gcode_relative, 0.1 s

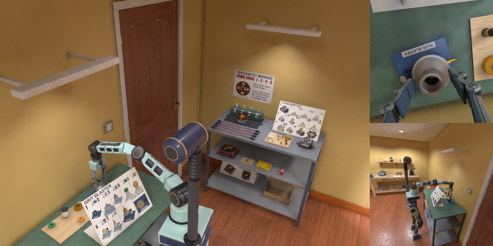R 707 -167 956, 3 0 -100, 12 99 0, 70. Base. Camera -415 1130 2307, 32 -82 -48, -93 -37 1

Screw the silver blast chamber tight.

G91 G1 X-0.2 Y-0.3 Z-0.2
